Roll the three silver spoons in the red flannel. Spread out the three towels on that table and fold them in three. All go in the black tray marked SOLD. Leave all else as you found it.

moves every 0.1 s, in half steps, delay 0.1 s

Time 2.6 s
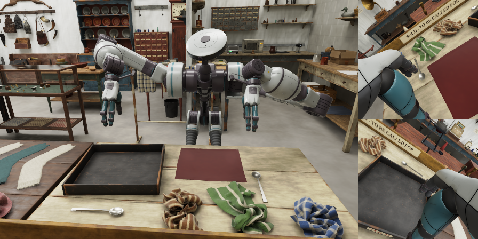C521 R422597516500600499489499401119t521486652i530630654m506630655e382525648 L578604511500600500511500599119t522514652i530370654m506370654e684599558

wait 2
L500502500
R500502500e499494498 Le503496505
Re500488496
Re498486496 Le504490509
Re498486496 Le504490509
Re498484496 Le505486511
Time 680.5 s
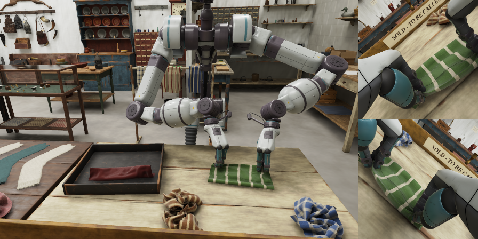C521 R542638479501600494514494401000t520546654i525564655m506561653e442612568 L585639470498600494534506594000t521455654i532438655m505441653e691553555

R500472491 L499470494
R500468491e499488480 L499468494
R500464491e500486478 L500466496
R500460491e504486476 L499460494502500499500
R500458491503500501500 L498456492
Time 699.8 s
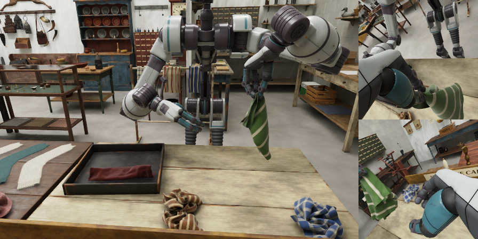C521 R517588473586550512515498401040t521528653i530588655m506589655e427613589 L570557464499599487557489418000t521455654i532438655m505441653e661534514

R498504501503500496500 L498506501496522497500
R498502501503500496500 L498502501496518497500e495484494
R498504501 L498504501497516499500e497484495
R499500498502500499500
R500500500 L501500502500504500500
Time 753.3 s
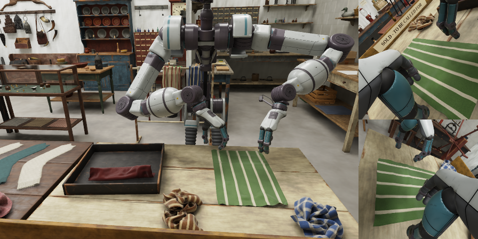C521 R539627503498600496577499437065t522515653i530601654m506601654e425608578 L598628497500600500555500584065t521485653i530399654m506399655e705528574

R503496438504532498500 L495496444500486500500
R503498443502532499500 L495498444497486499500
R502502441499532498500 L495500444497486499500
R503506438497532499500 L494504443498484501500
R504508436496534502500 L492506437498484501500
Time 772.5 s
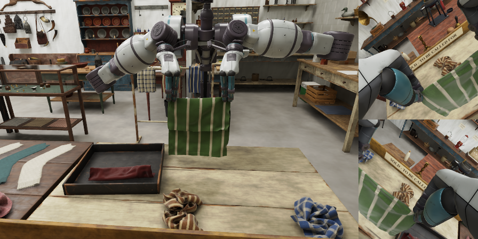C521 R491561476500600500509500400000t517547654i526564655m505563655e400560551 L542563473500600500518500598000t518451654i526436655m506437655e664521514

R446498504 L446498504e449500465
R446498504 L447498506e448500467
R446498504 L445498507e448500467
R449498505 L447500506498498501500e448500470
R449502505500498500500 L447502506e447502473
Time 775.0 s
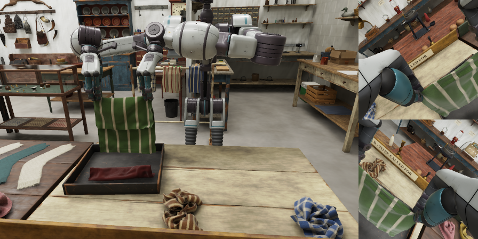C521 R416562484500600500513500401000t517547654i526564655m505563655e367531612 L466563483500600500514500599000t518451654i526435655m506437655e585520490

R483506502 L483504502
R483506502 L484506499
R484508499 L486508498
R486508498 L486508498
R488510499 L486508498
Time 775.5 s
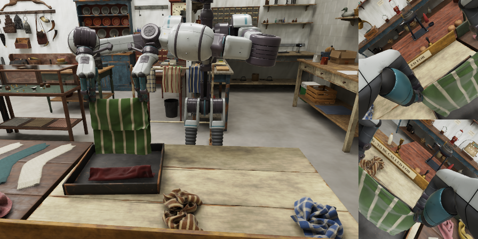C521 R411563484500600500513500401000t517547654i526564655m505563655e367528615 L462564483500600500514500599000t518451654i526435655m506437655e580521490

R490508498 L488508499
R493506499
hold
L500500500
hold
hold
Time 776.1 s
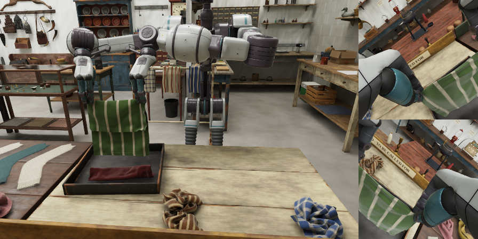C521 R409565483500600500513500401000t517547654i526564655m505563655e367527616 L460566483500600500515500599000t518451654i526435655m506437655e578522491

R497504499 L496504500
R493506499 L493506499
R491506500 L492506497
R493504499 L493504499e494494501
hold
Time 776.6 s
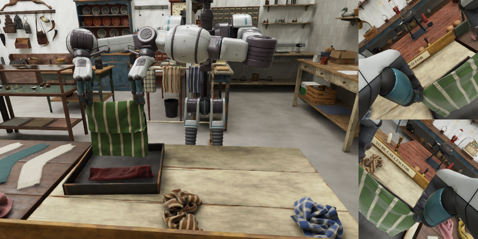C521 R408566483500600500513500401000t517547654i526564655m505563655e367527616 L459567483500600500515500599000t518451654i526435655m506437655e577523491

hold
L500502500
R500500500
L500500500
hold
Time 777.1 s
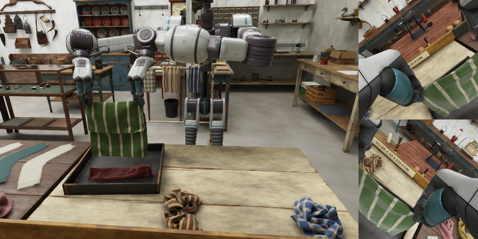C521 R408566483500600500513500401000t517547654i526564655m505563655e367527616 L458567483500600500515500599000t518451654i526435655m506437655e577522491

hold
R500500500
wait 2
R500508500 L500508500
R499514503 L501514502
R500520504 L501520502
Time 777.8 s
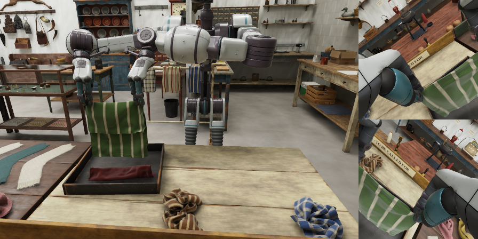C521 R407567483500600500513500401000t517547654i526564655m505563655e367527616 L458568483500600500515500599000t518451654i526435655m506437655e577522491

R500522504 L500522504
R502526504 L500526504
R500526504 L500526504
R500526504 L500524504
R501524506 L499524507
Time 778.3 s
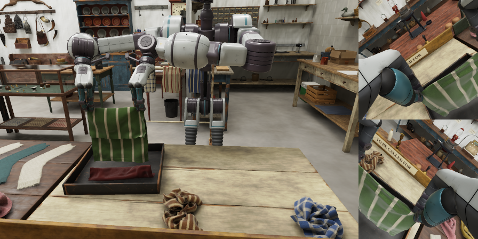C521 R407574484500600500513500401000t517547654i526564655m505563655e367526618 L458575484500600500515500599000t518451654i526435655m506437655e577527491

R500522509 L500524509e498506501
R499520512 L499522512
R499520516 L500520513
R500520518 L500520518
R501520520 L501520520
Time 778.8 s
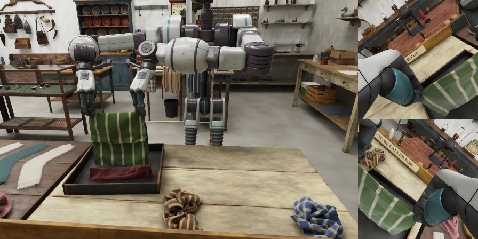C521 R407580488500600500513500401000t517547654i526564655m505563655e366523621 L458581487500600500515500599000t518451654i526435655m506437655e577529492

R501520520 L499520521
R499522521 L499522521
R499522521 L499522521
R500524522 L502524521
R501526526 L501526524
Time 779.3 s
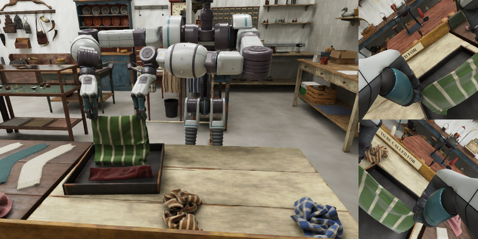C521 R407585492500600500513500401000t517547654i526564655m505563655e366515625 L458586492500600500515500599000t518451654i526435655m506437655e575534492

R500526527 L501528526e492510502
R500526527 L501526529
R501526529 L500526527
R501526529 L498528528
R499526530 L499528530
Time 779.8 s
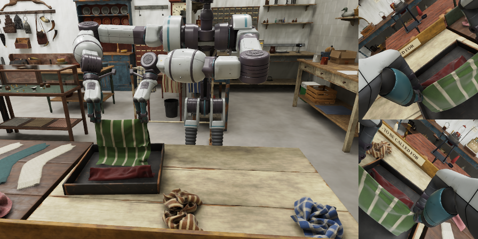C521 R408593500500600500513500401000t517547654i526564655m505563655e366506629 L459594500500600500514500599000t518451654i526435655m506437655e574538493

R499528530 L501526529
R500526527 L500526527
R501524524 L500526527
R501522524 L501522524e491510504
R501522524 L500522522e491506504
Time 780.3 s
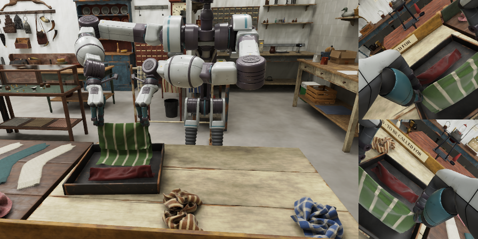C521 R408600508500600500513500401000t517547654i526564655m505563655e367499631 L459601508500600500515500599000t518451654i526435655m506437655e572543495

R500520522 L499520521
R499518521 L501518520
R499516516 L500514518
R501512511 L500512513
R501508506 L499508507
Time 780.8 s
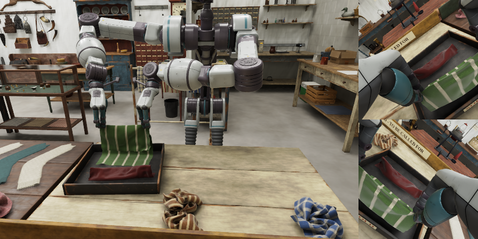C521 R408605513500600500513500401000t517547654i526564655m505563655e368496632 L459606513500600500514500599000t518451654i526435655m506437655e570546496

hold
hold
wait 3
R499504503 L501504502
R500508504 L500510504
R501512506 L500514504
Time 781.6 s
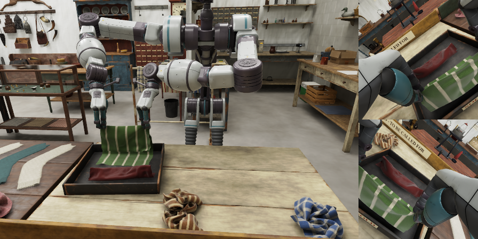C521 R408606513500600500513500401000t517547654i526564655m505563655e368495632 L459607513500600500515500599000t518451654i526435655m506437655e570547496

R501516506 L500514504
R500516504 L500514504
R499514503 L500514504
R500512500 L500512500502500499500
R502512495503500501500 L499512494504500498500
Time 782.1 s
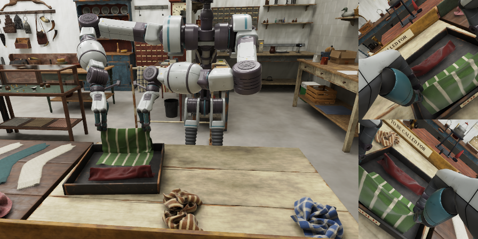C521 R408610515500600500513500401000t517547654i526564655m505563655e368497632 L459611515500600500515500599000t518451654i526435655m506437655e569549497

R500510487507500501500 L500510487506500499500
R498510483509500500500 L501510484509500500500
R499510480511500499500 L501510479510500502500e516500497
R499510480512500501500 L501510479512500501500
R501510479512500501500 L500510478512500501500
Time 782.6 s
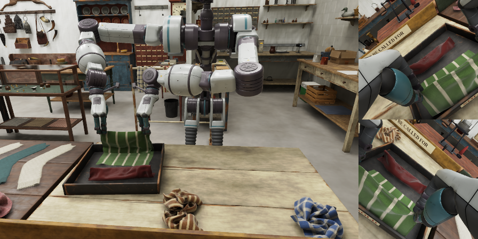C521 R408613512500600506513506401000t517547654i526564655m505563655e366505629 L458614512500600506515494599000t518451654i526435655m506437655e572551497

R501512479512500501500 L500510478512500501500
R499514480512500501500 L501512479512500501500
R501514479511500499500 L501516479512500501500
R500516478512500501500 L499518480512500501500
R500518478513500500500 L501518479512500501500
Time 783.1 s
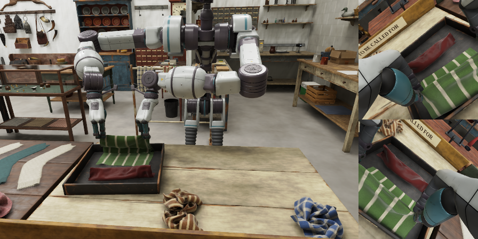C521 R408616507500599517513517402000t517548654i526564655m505563655e366521625 L458617506500598517515483597000t518451654i526435655m506437655e576553497

R500518478513500500500 L501518479513500500500
R500520478513500500500 L502520477513500500500
R501522479514500502500 L500520478513500500500e505504502
R501520479514500502500 L501520479513500500500
R501518479512498501500 L498518479513500500500
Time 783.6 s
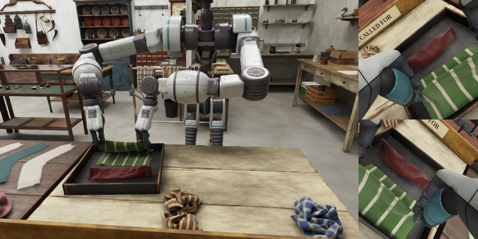C521 R407621502500596530513529405000t517548654i526564655m505563655e369539616 L459622501500596530515471594000t518451654i526435655m506437655e578556498

R501522479513500500500 L499522480513500500500
R499520480513500500500 L499520480512500501500
R501520479513500500500 L501520479512500501500
R501522479514500502500 L501520479513498500500
R501522479514500502500 L501522479513498500500
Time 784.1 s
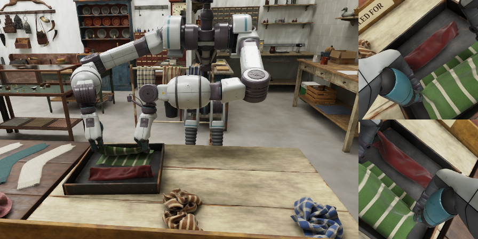C521 R407626497501591541513541410000t517548654i526564655m505563655e373551606 L458627496501591541515459590000t518451654i526435655m506437655e578558499

R498522479513500500500 L501522479514500502500
R499520480513498500500 L501522479514500502500
R502520481512498501500 L500520482512500501500
R503518483510500502500 L499518485511500499500
R500514487510500502500 L500516487509500500500
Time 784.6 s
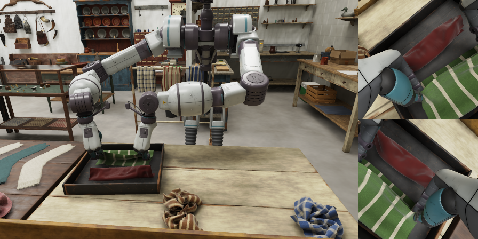C521 R408632492501585552514552416000t517548654i526564655m505563655e379560595 L458633491500585553515448584000t518451654i526435655m506437655e578562501

R499512489507500501500 L501512488506500499500e494500501
R501506493504500500500 L501506493e496496497
Le499496498
hold
hold
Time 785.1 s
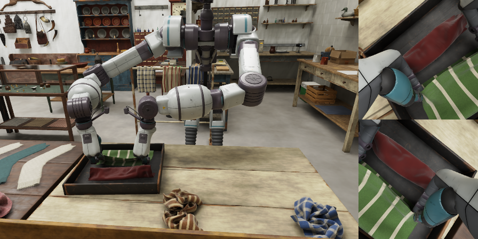C521 R408634489501582557513557419000t517548654i526564655m505563655e381563590 L458636489501582557514443581000t518451654i526435655m506437655e576563501

hold
hold
R498502496 L500502496
R499504494 L501504493
R500506491 L500506491
